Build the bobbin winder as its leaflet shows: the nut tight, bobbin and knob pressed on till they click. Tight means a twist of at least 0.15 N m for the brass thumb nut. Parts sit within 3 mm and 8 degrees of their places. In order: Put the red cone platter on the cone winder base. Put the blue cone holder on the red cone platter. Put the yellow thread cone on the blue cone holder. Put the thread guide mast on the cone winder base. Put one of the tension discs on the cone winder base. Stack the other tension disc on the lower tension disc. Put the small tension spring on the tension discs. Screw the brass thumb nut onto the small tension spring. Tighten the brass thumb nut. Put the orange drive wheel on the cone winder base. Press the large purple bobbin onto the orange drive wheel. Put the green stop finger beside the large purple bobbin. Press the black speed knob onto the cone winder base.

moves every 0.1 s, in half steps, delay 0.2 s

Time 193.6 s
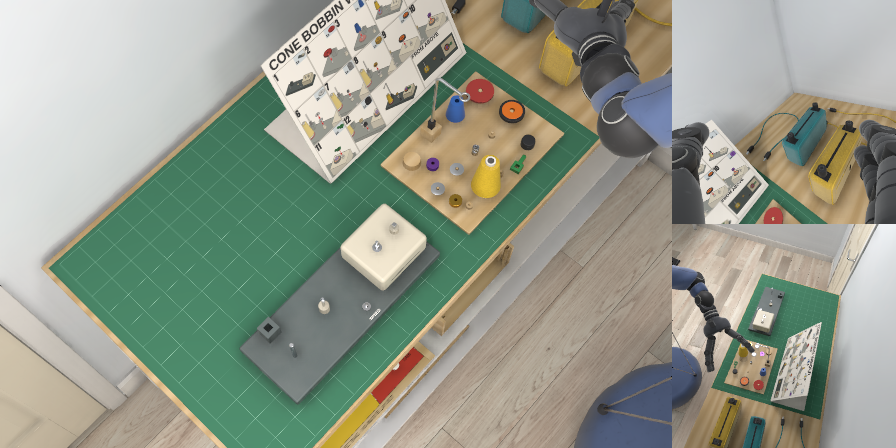C565 R578786489498537593595528490152t500408677i515590678m485590678e668693405

R500498498
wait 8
R499500496t500501500i500499500m500499500
R495512497495496503500t500509500i500491500m500491500
R490526501487490507500t500512500i500488500m500488500
R489534505482486511500t500511499i500489499m500489499
R486536503479484514500t500508499i500490499m500490499
R484536502475482517500t500506500i500489500m500489500
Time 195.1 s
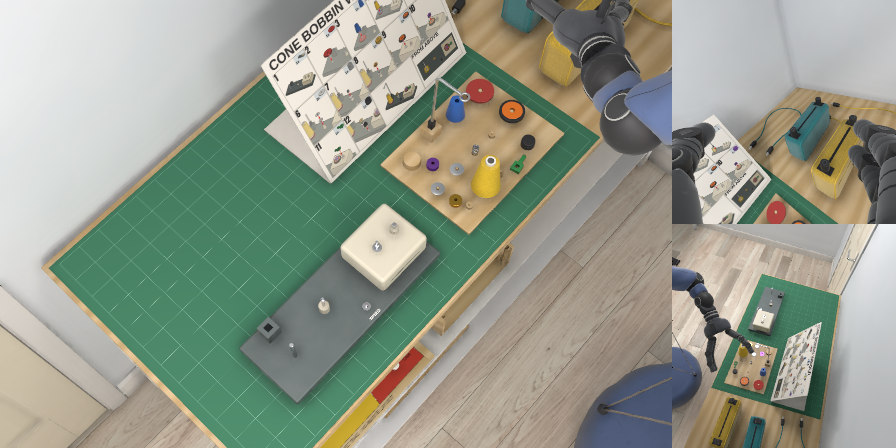C565 R577789489495541591595530492142t500417677i515581679m485581679e671692410

R484534502473480517500t500506500i500488500m500488500
R486534503472476520500t500506500i500488500m500488500e581508605
R484534504472476521500t500507500i500488500m500488500e586516612
R486536503472474521500t500508500i500488500m500488500e586528618
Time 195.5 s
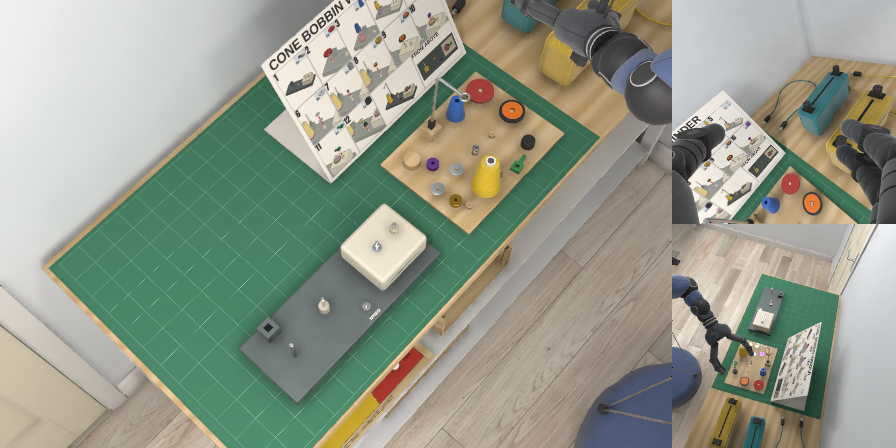C565 R573798490479554582592540498119t500426677i515567678m485567678e682692427

R484536504474474521500t500509500i500488500m500488500e586540625
R482536503476474521500t500509500i500488496m500488496e581560638
R482538501480476520500t500509500i500488491m500488491e575580648
R482538503484476519500t500510500i500494494m500494494e564580630
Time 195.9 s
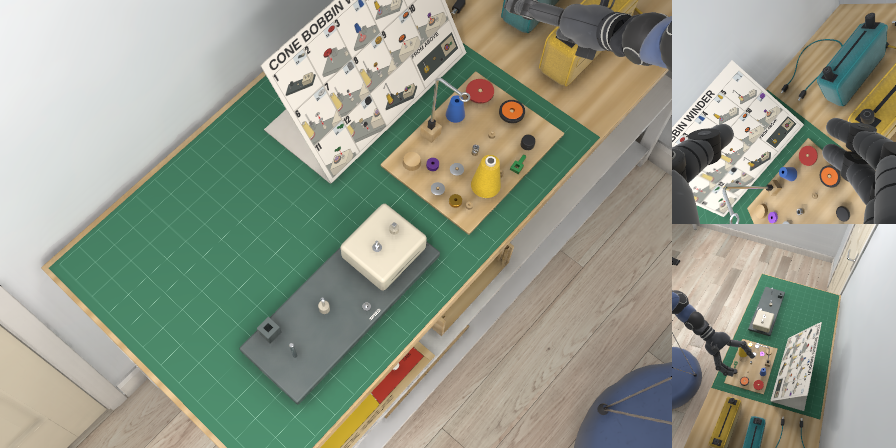C565 R570806491457563565584553504094t500436677i515552678m485552678e699697450

R482536503487478516500t500510500i500497495m500497495
R481536499492484510500t500511494
R481538497499488504500i500499499m500499499
R479538499504490501500t500507500i500495498m500495498
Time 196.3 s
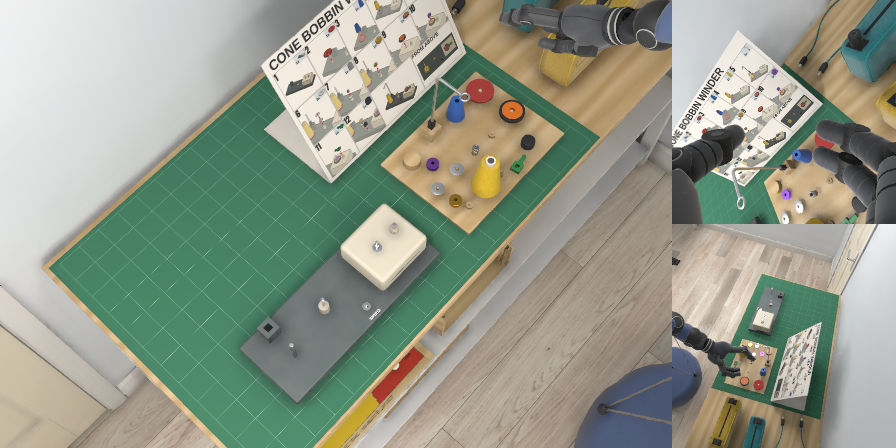C565 R565815493440563549576564510071t500448677i515541670m485541670e711711475

R480538501506490499500t500500499i500500499m500500499e479524522
R482538503507492496500t500504497i500499500m500499500
R482536503507492496500t500509495i500496499m500496499
R482538501507492496500t500501495i500501500m500501500
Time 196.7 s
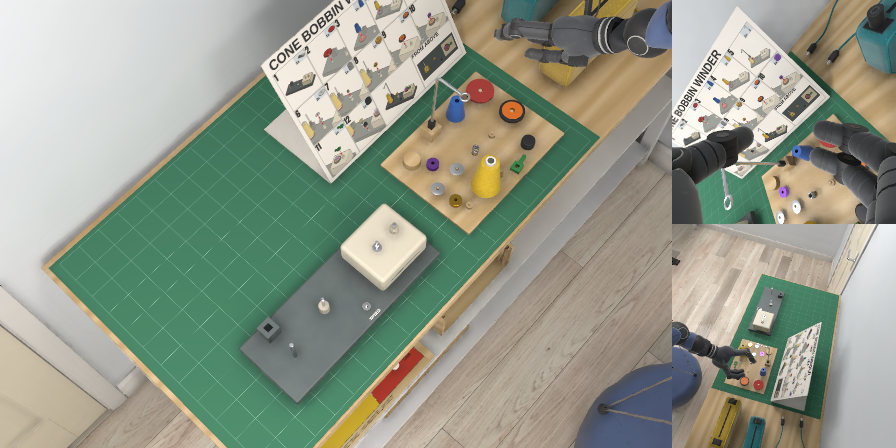C565 R561824493436562545574565517058t500457673i515538668m485538668e708717481

R482540503507494494500t500498497
R483538504501494489500
R483536504496494483500e471516507
R483534506492492475500e467512500
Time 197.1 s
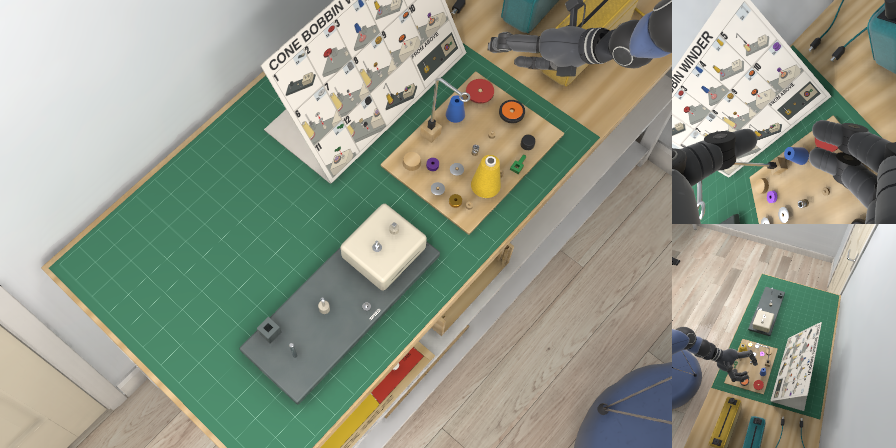C565 R557833494436562545576561524055t500460667i515538668m485538668e701721483

R481534507488492470500
R484536510485492467500
R485536512485492465500
R485536512482492463500
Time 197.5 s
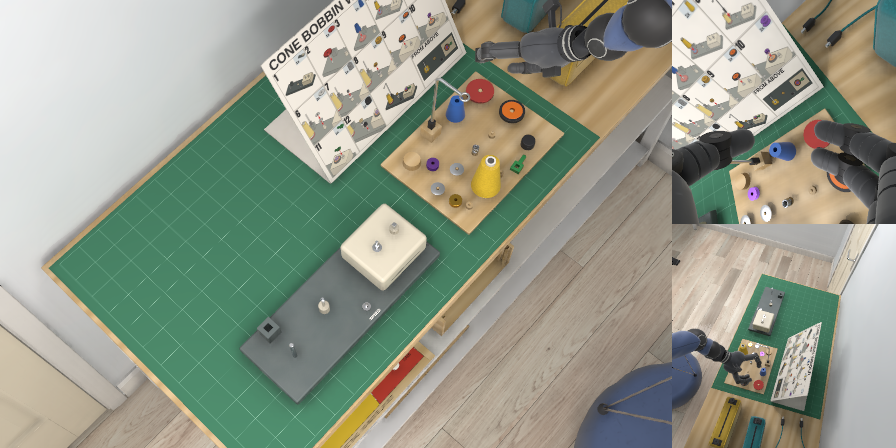C565 R554841496445575537583549525058t500459667i515539668m485539668e694723484

R485536512480494464500
R487538514480494464500
R489538515481494466500
R489538515481494468500e417532484
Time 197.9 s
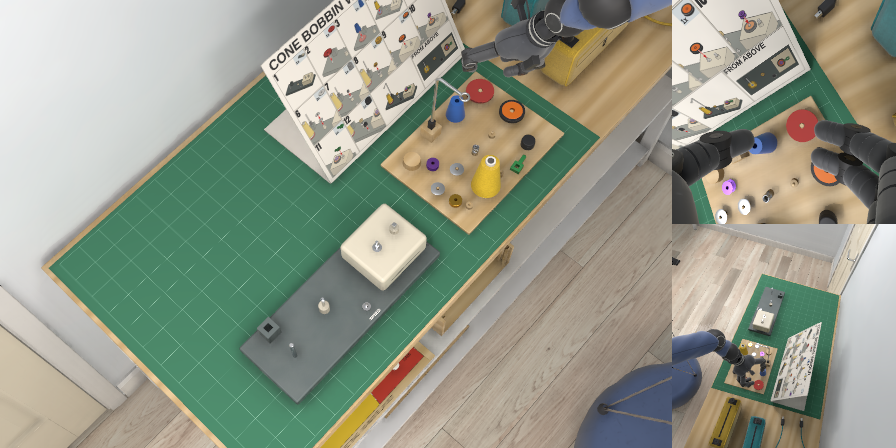C565 R551850498465591524592529525058t500459667i515539668m485539668e682728483

R491538515482494470500e415536483
R492538510483494473500e422550495
R496540509486494477500e432560507
R499536504492496484500e448550507
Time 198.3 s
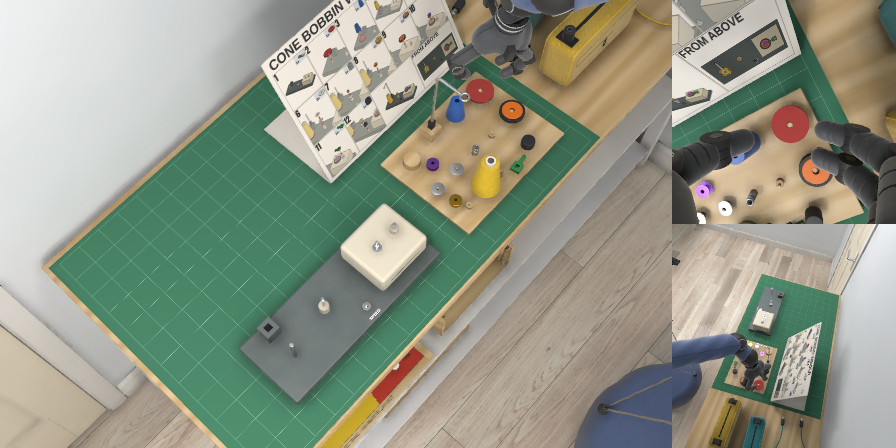C565 R549859502487599508596510527058t500459667i515539668m485539668e665734480

R500528498496498491500e466532503
R499514496
hold
R500498498
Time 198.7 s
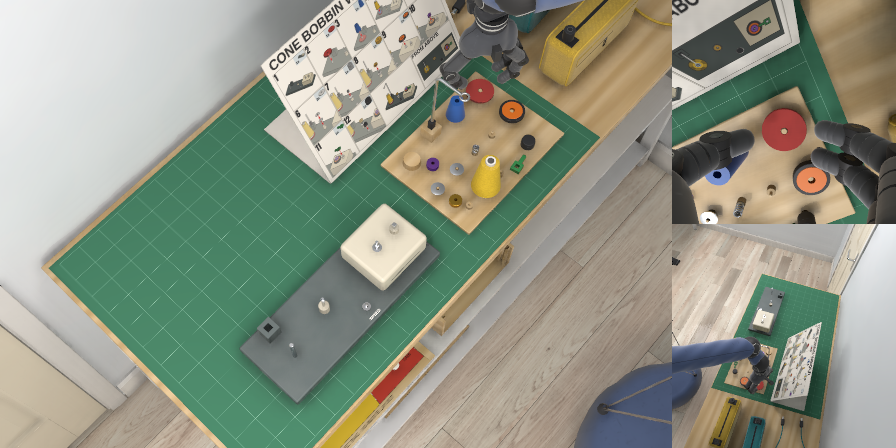C565 R549867503500600500595500530058t500459667i515539668m485539668e655743481

hold
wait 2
R499496496
hold
R501496496
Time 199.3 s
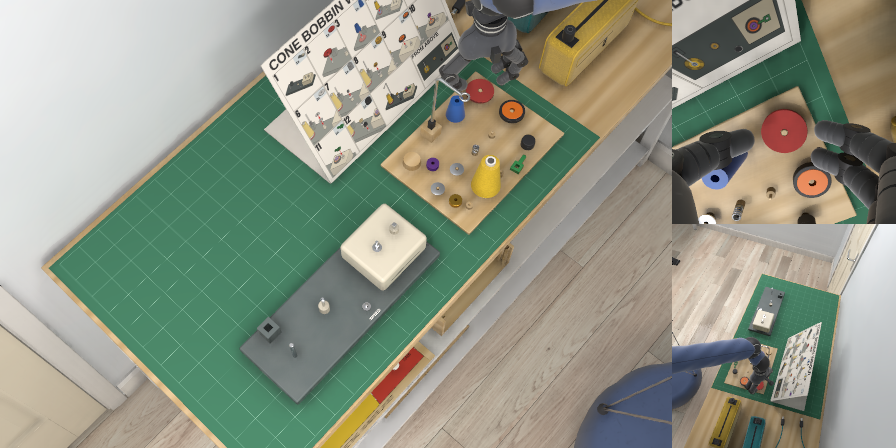C565 R549868503500600500595500530058t500459667i515539668m485539668e655743481

hold
hold
hold
R499500496
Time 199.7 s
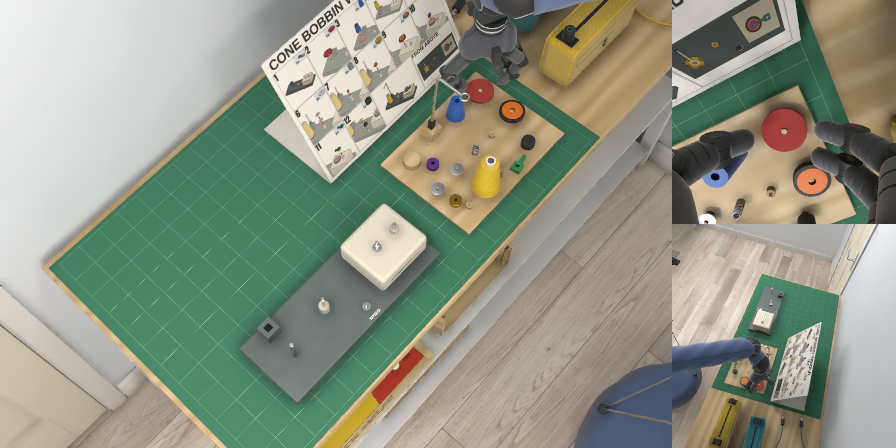C565 R549868503500600500595500530058t500459667i515539668m485539668e655743481

R499504496
R499508496
R499510496
R499510496
R499508496
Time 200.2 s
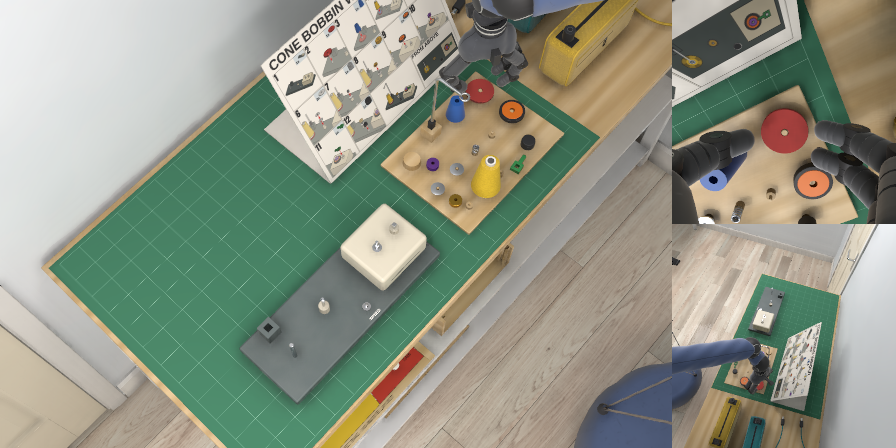C565 R549869502500600500595500530058t500459667i515539668m485539668e655744481

R499508496
R501510496
R501510496
R500508498
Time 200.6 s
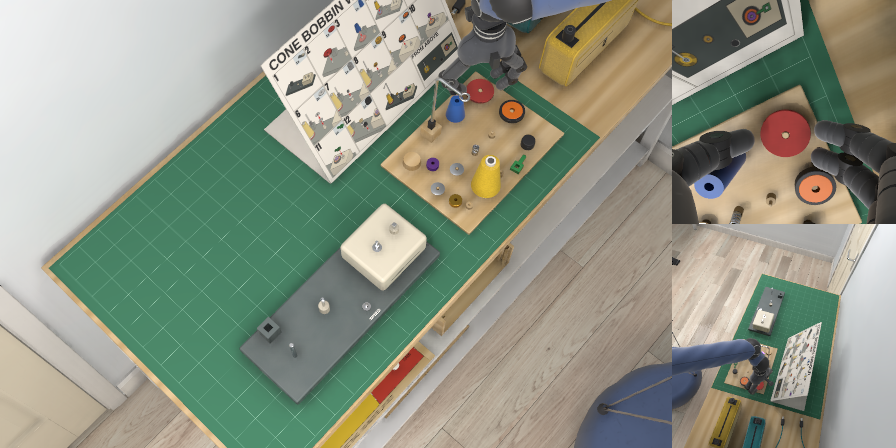C565 R549872502500600500595500530058t500459667i515539668m485539668e654745482

R500508498
R500508498
R500508498
R500506498
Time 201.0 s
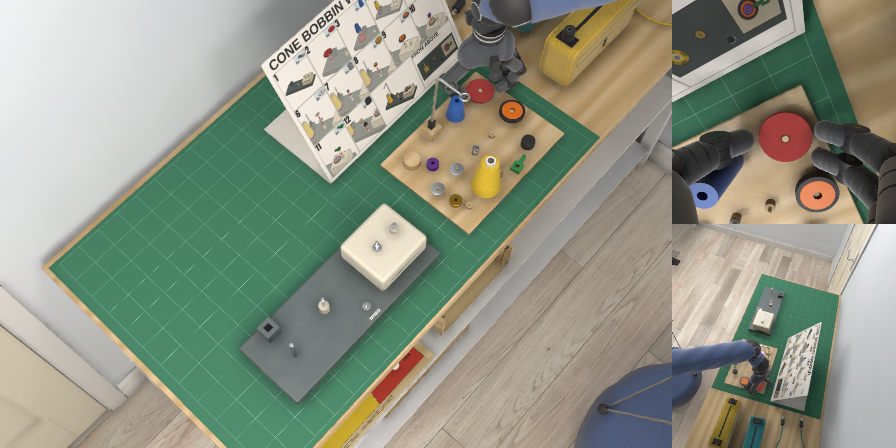C565 R549874502500600500595500530058t500459667i515539668m485539668e654746483

R500506498
R500504498
R499504496
R501504496
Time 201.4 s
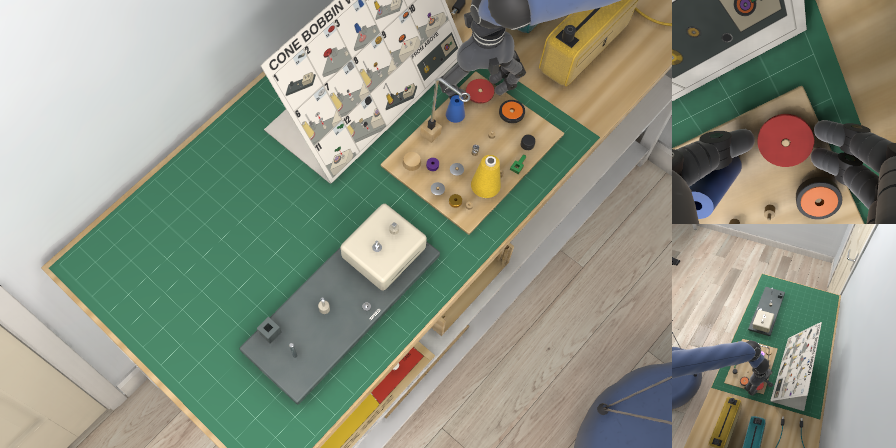C565 R549876502500600500595500530058t500459667i515539668m485539668e653748483

R501504498
R500498498
hold
hold
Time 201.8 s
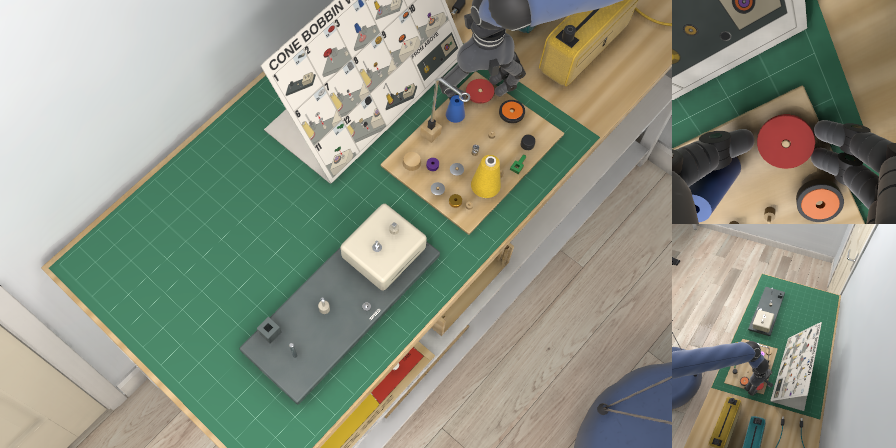C565 R549877502500600500595500530058t500459666i515539668m485539668e653748484

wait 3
R501498498t500502497i500498497m500498497
R503498497t500503499i500499500m500499500
R503496497500502500500t500505499i500497500m500497500
R501496496t500505499i500497500m500497500
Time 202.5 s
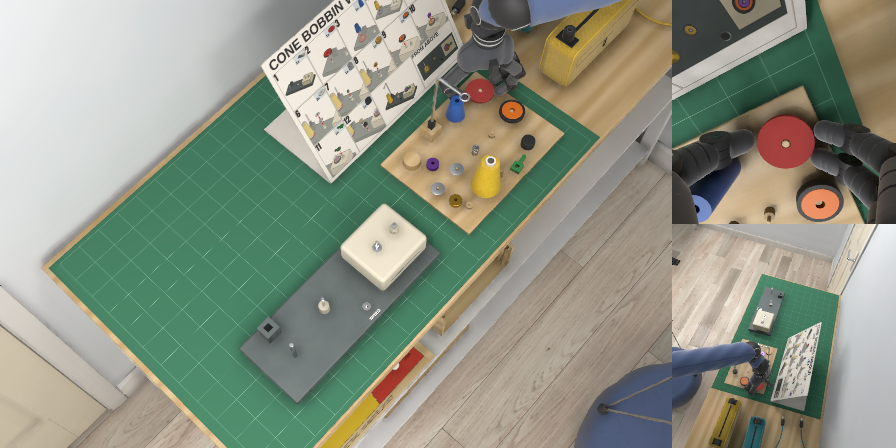C565 R549877502500600500595500530056t500460665i515538667m485538667e653748484

Rt500501495i500498494m500498494
Rt500499500i500501500m500501500
Rt500500501i500500501m500500501
Rt500503502i500499502m500499502
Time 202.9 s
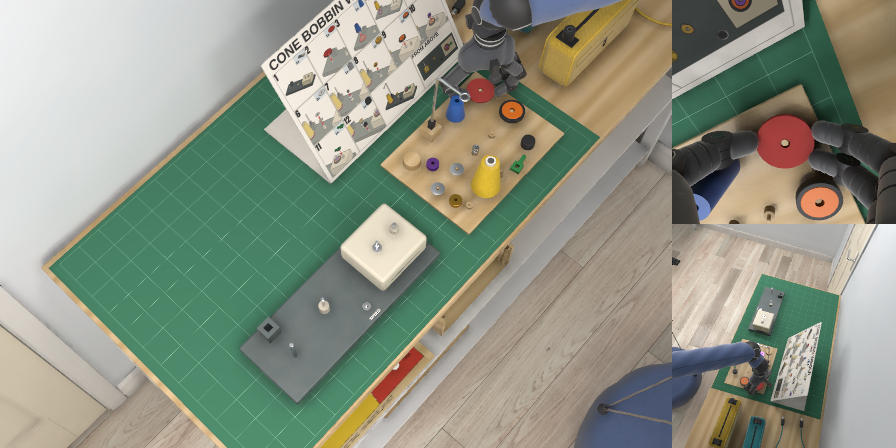C565 R550877502500600500596500529050t500463662i515536664m485536664e654748484

Rt500504498i500496498m500496498
Rm500497498
hold
Rm500499499
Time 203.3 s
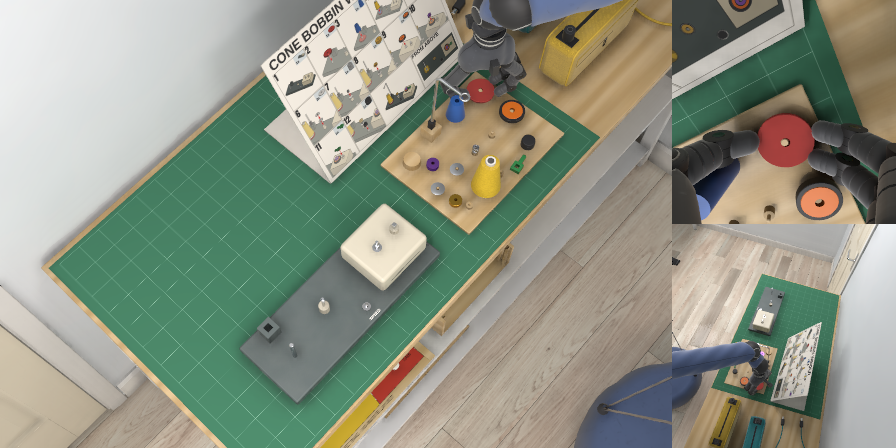C565 R550877502500600500596500529049t500464664i515536665m485535665e654748484

hold
hold
Ri500498499
Rt500503499
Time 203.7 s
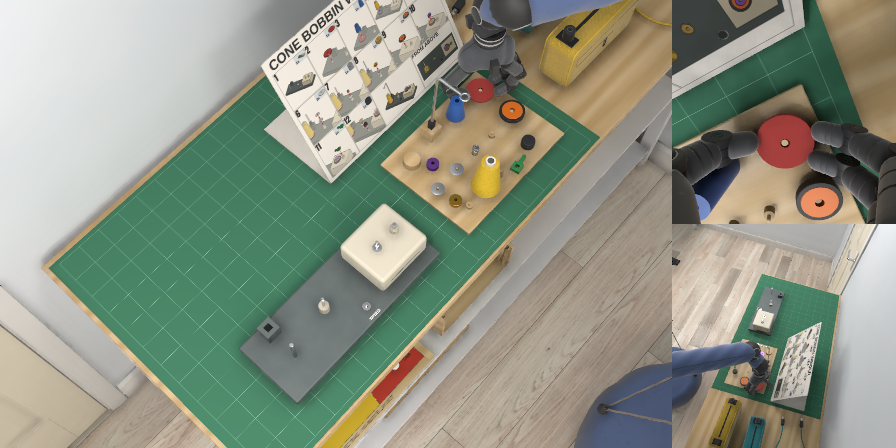C565 R550877502500600500596500529049t500464662i515535665m485535664e654748484

hold
R500492498i500498499m500498499
R500484498e491492498
R500472498t500503499e492480500
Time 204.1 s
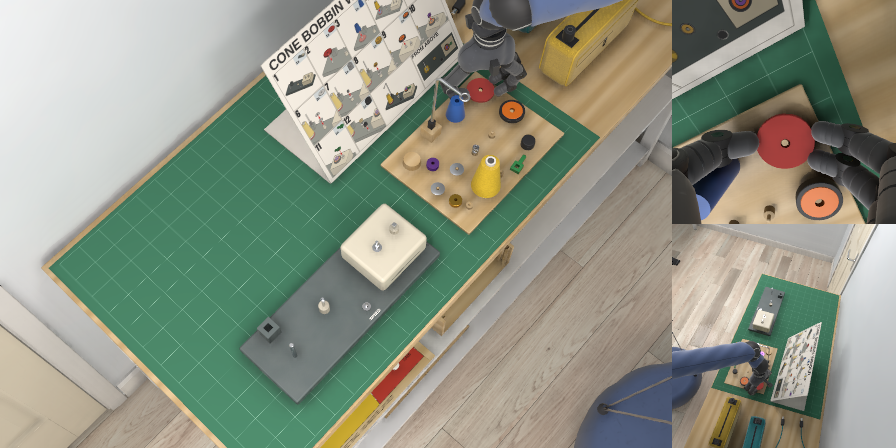C565 R550877502500600500596500529049t500464662i515536664m485535664e654748484

R499462496i500497499e492472502
R501456496e494468500
R500448498m500498499e495464497
R500452498e494466500
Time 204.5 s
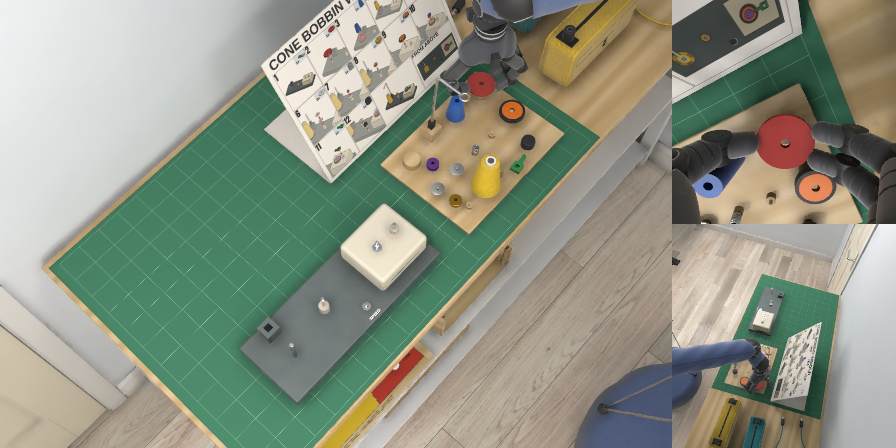C565 R549870502500600500596500529048t500464662i515535664m485535664e654743484

R500456498e492468500
R500460498e492468500
R500456498e494466500
R501458496e494468501
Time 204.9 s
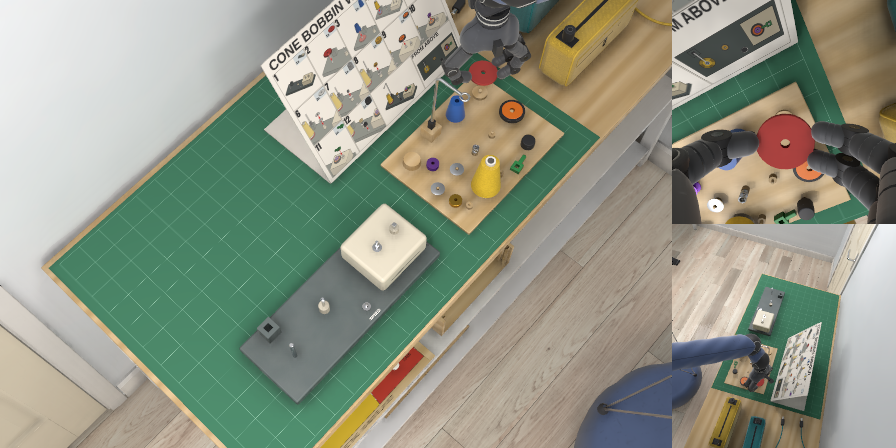C565 R550861502500600500596500529048t500464662i515535664m485535664e654734483

R501460496e492470502
R500462498e492470502
R500458498e492468500
R499458496e492468500
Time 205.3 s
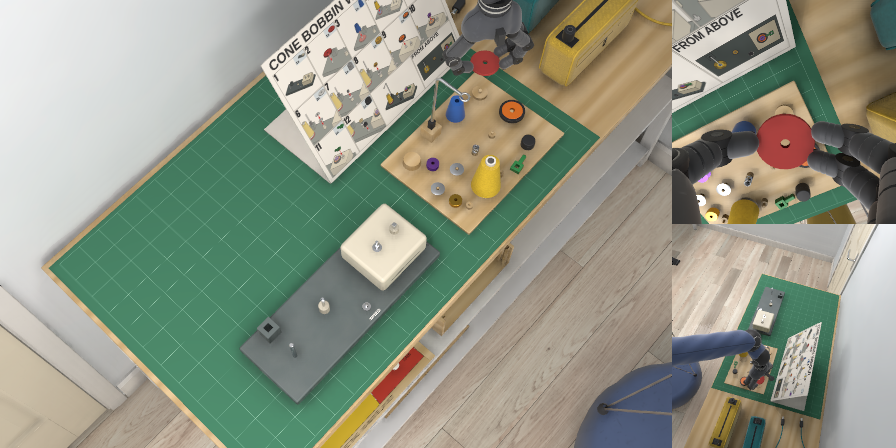C565 R550852502500600500596500529048t500464662i515535664m485535664e654725483

R499458496e492468502
R500456498e492466502
R500454498e494466501
R501458496e494468500
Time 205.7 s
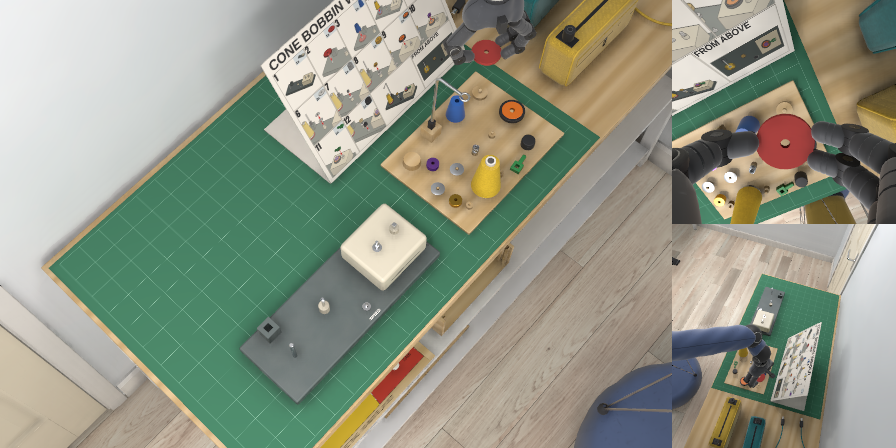C565 R549844502500600500596500529048t500464662i515535664m485535664e654717483

R501462496e492472500
R500464498e492472502
R500458498e492468502
R499456496e492466500
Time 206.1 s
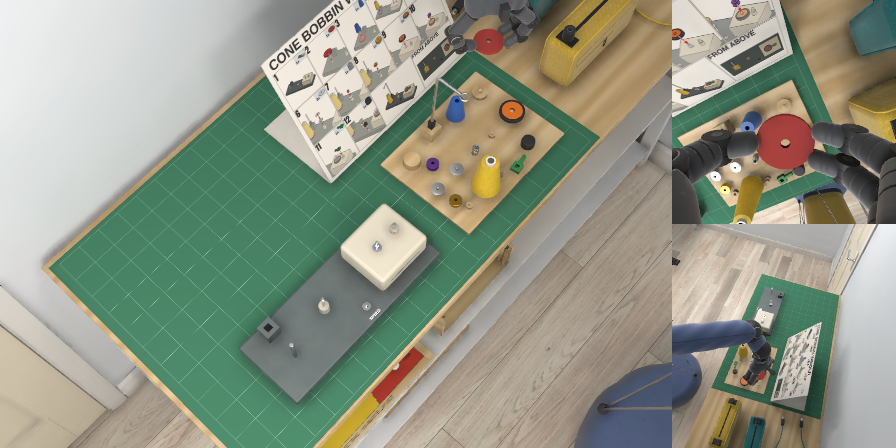C565 R550835502500600500596500529048t500464662i515535664m485535664e654708483

R499456496e492468500
R501458496e492470500
R501462498e492470502
R500464498e490470502
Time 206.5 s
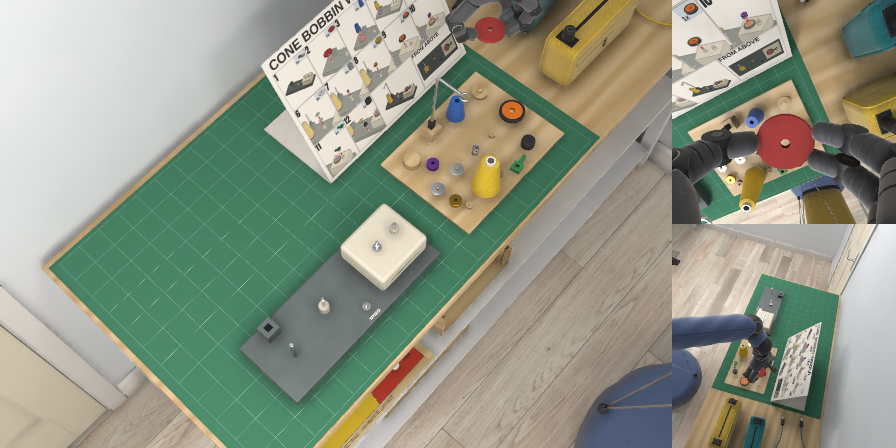C565 R549827502500600500596500529048t500464662i515535664m485535664e654700483

R500468498e489472505
R499476496e490482502
Re492496502
hold
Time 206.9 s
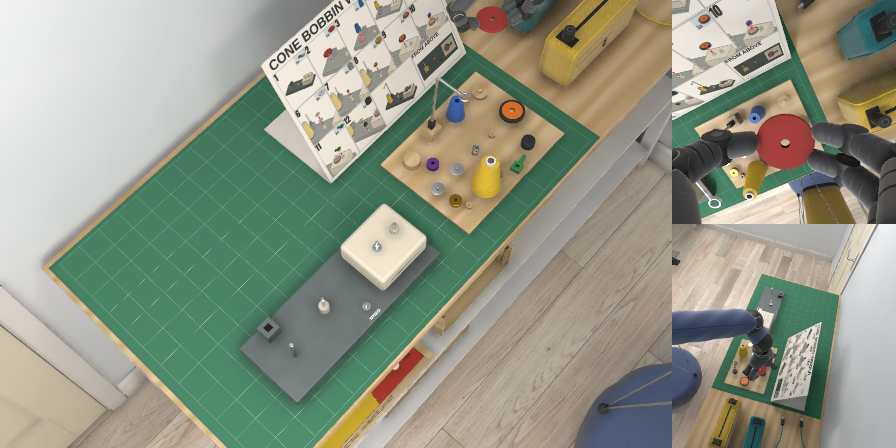C565 R550820502500600500596500529048t500464662i515535664m485535664e654692483

hold
hold
hold
B500501504
B500502514
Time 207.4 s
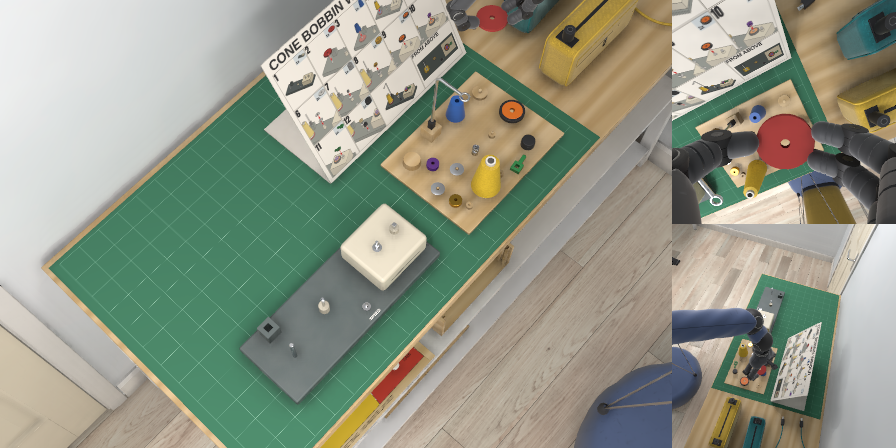C565 R550819502500600500596500529048t500464662i515535664m485535664e654690484

B499504526
B499506538
B499509549
B498510559
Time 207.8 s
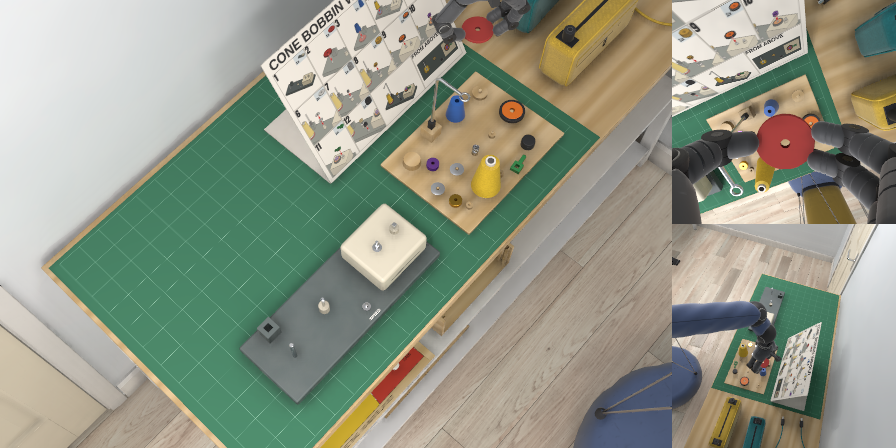C565 R540819494500600500594500534048t500464662i515535664m485535664e647690481

B498511567
B498512573
B497513576
B497513578
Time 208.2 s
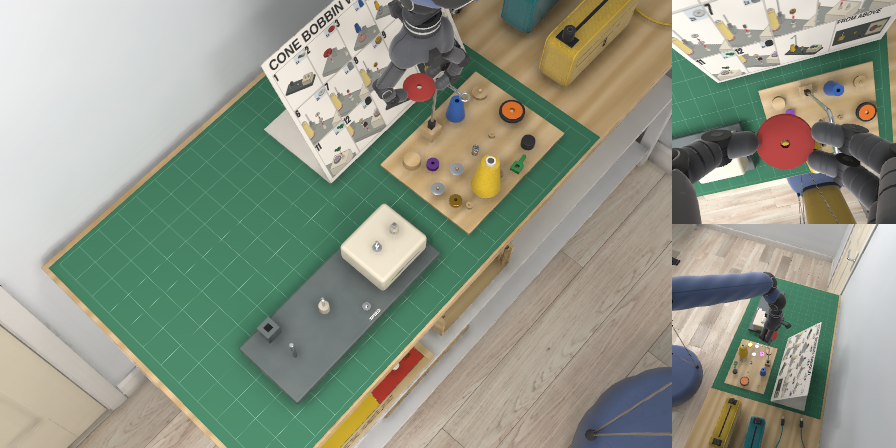C565 R511819461500600500586500551048t500464662i515535664m485535664e620690470

B498513577
B498513574
B498512569
B498511562
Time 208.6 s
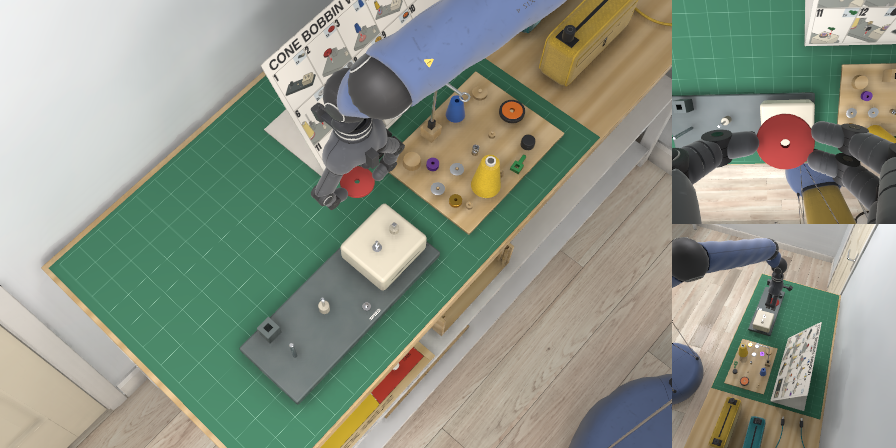C565 R484819414500600500572500569048t500464662i515535664m485535664e589690447

B498509553
B498507543
B499505531
B500503517
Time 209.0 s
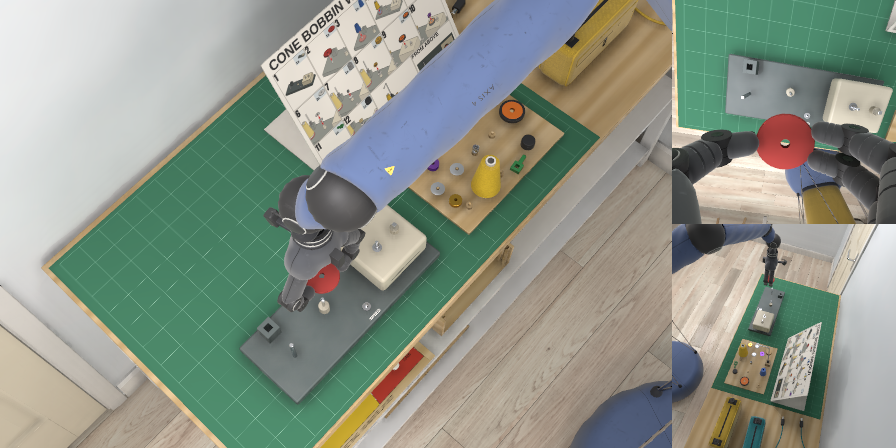C565 R471819374500600500559500581048t500464662i515535664m485535664e567690424

hold
hold
hold
hold
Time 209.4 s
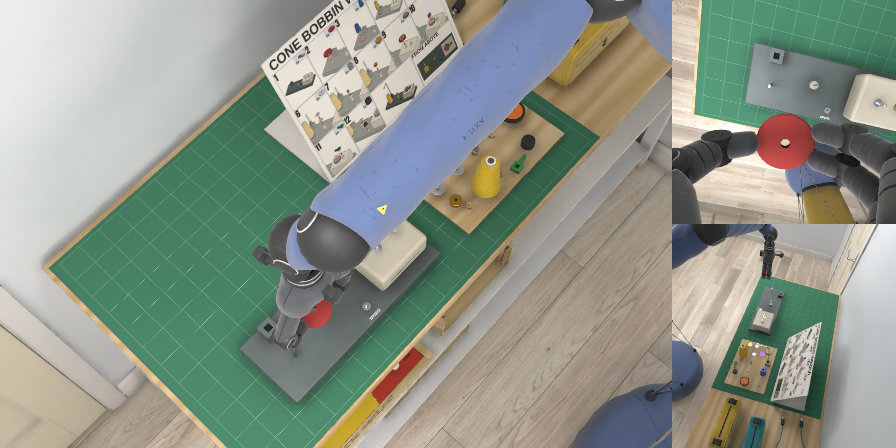C565 R469819364500600500556500583048t500464662i515535664m485535664e561690415

hold
R493518496
R484540494500498500500e471550499
R471566493e458576496
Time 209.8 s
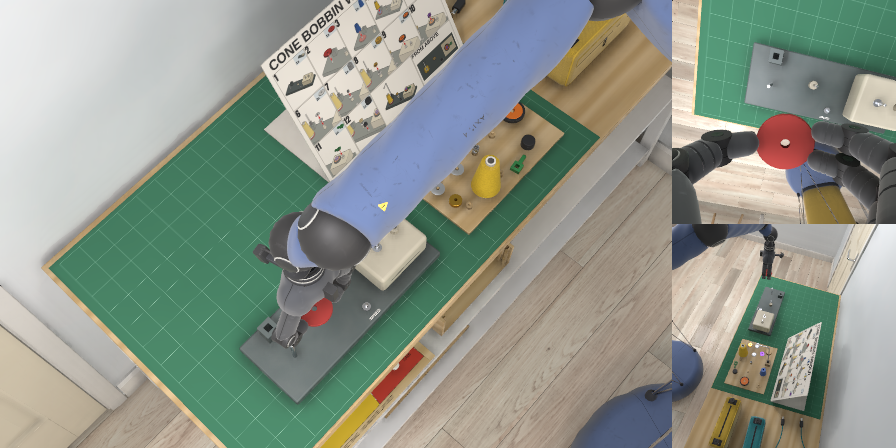C565 R469819364500600500556500583048t500464662i515535664m485535664e561690416

R463584493500496502500e452584483
R458596490500494502500e451596479
R460598490500494502500e452604481
R471588491e463588483
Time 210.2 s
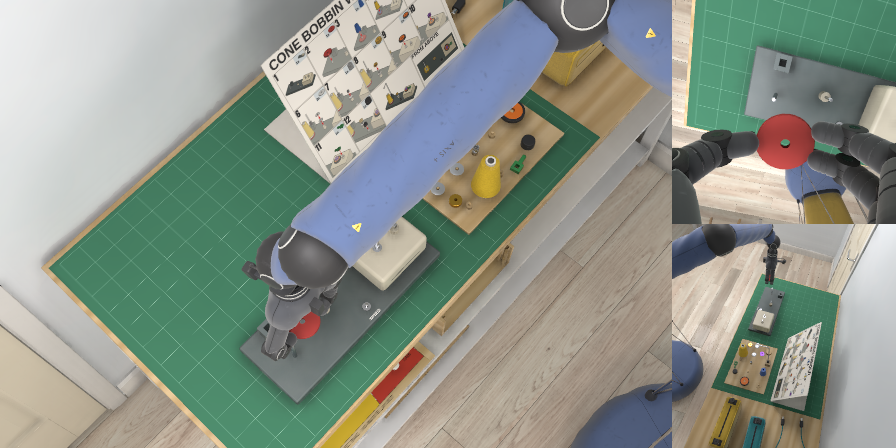C565 R462836363500600500553500585048t500464662i515535664m485535664e554703414

R482572494501498504500e473566482
R493550498501498504500e483546492
R499530496e485544500
R501512498
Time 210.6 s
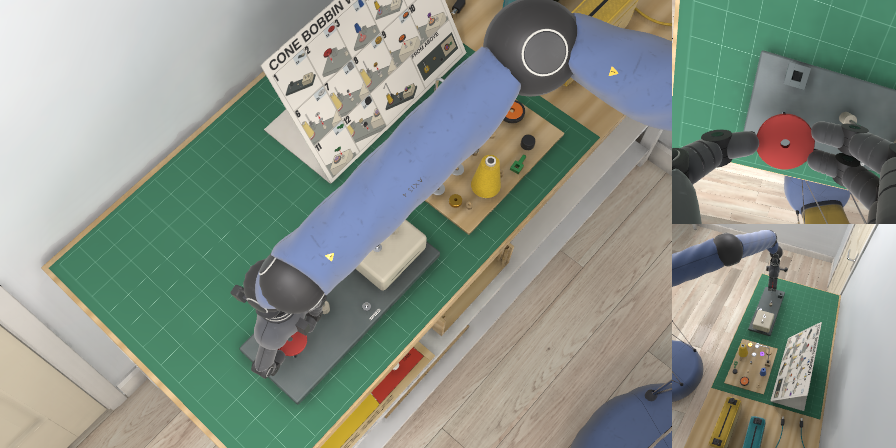C565 R456854362500600500551500586048t500464662i515535664m485535664e547720411

hold
hold
hold
R501498498
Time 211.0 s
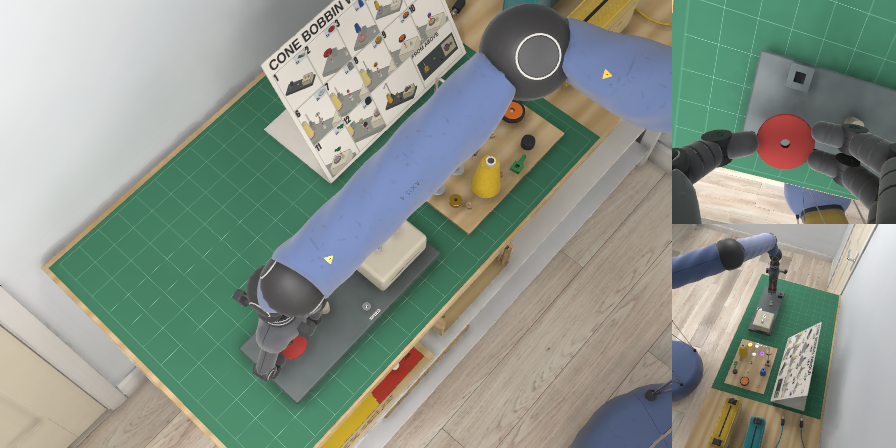C565 R456857362499600500551500586048t500464662i515535664m485535664e546724412

Rt500503498i500497498m500499500
R501498496
hold
hold
hold
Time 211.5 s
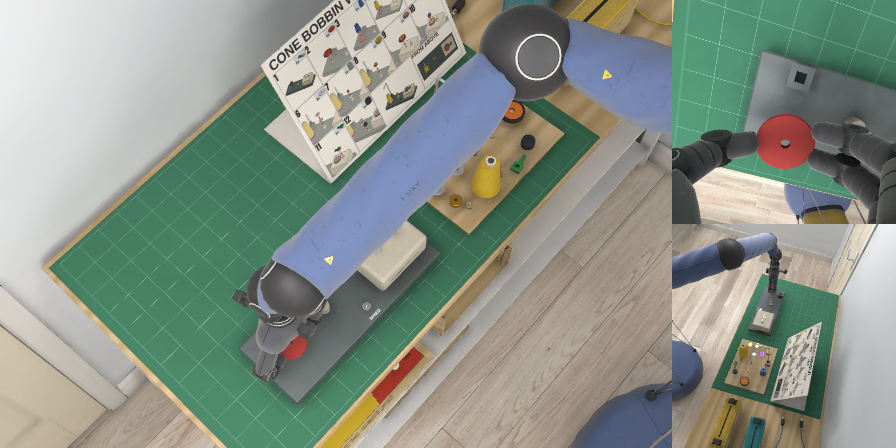C565 R456857362499600500551500586048t500464661i515535663m485535664e546724412

R502500500501500498500
R502504500501500496500
R501508498500500494500
R502508500502500493500e488530478
R502506500500500494500e488536486
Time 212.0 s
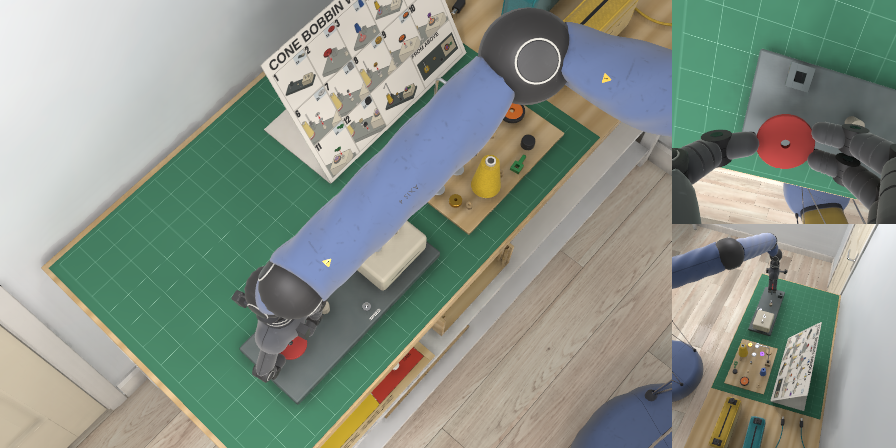C565 R456858362501600501551499586048t500464661i515535663m485535664e545725411

Re492532494
R502502500
R501502498
R501504498
